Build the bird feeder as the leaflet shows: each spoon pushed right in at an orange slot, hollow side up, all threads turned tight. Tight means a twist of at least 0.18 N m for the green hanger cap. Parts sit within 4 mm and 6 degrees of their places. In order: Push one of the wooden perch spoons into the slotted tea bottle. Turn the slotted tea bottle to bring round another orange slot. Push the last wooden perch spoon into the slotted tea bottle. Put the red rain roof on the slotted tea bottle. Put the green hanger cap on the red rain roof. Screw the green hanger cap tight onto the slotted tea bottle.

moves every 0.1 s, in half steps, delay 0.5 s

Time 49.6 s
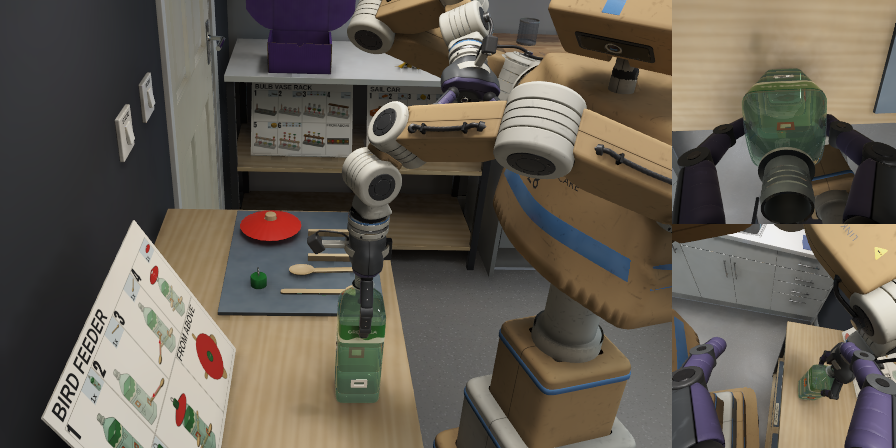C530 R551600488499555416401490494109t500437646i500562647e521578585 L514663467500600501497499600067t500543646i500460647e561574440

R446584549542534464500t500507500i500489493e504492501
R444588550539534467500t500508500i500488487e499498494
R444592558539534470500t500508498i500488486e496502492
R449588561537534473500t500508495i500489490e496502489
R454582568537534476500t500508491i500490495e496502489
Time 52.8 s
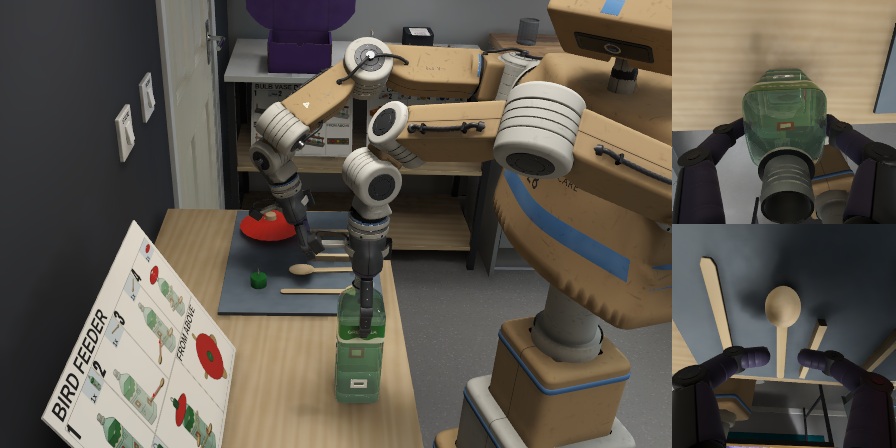C530 R492688551533594504489500599024t500479630i500520630e516597567 L514663467500600501497499600067t500543646i500460647e561574440

R522532497
R521532499
R518528499
R516522500499500502500
R511518499
R508512499
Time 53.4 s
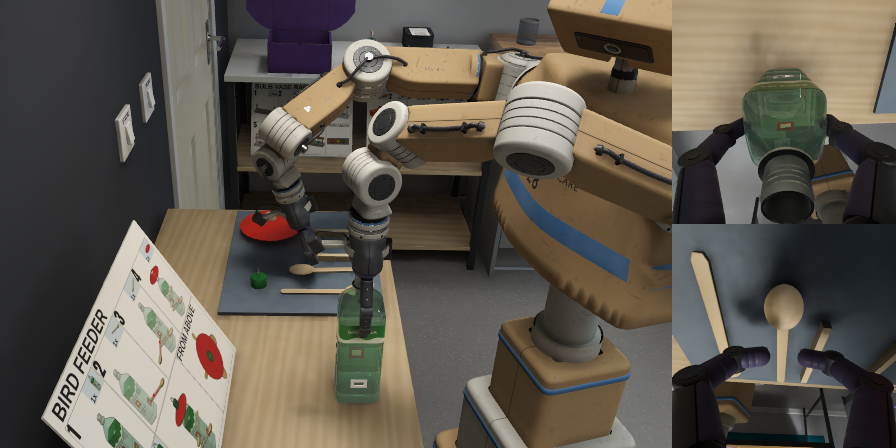C530 R494693550533594504489500599024t500479630i500520630e516600570 L514663467500600501497499600067t500543646i500460647e561574440

R508510499i500500501
R508510499
Ri500499502
R507510501
L503498500
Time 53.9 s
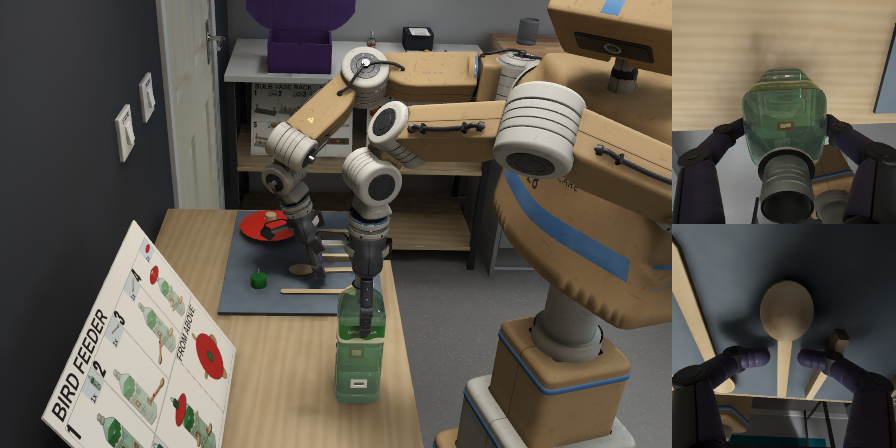C530 R497699550532595504489500599024t500479630i500520629e516603572 L514663467500600501497499600067t500543646i500460647e561574440

Ri500499503
Ri500498503
R508504499
R508500496
R509502495
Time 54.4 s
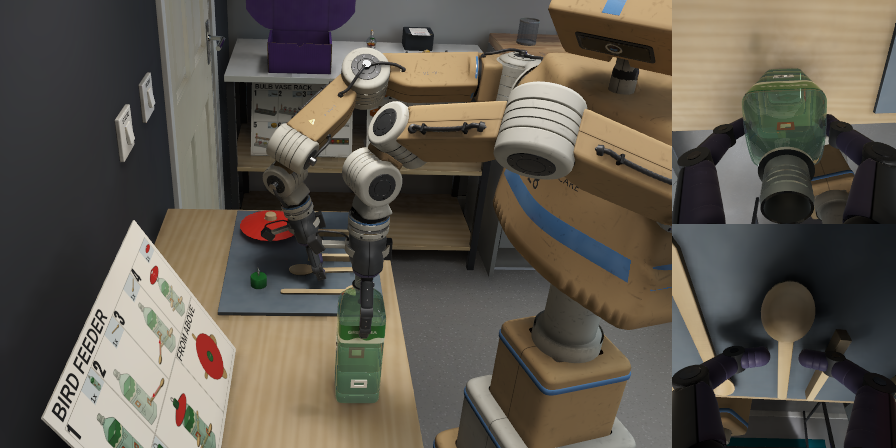C530 R497700550531595505489498599025t500480630i500521629e516603571 L514663467500600501497499600067t500543646i500460647e561574440

R509504492i500497501
R508508493i500497500
R505508497
R504504501
Ri500501500
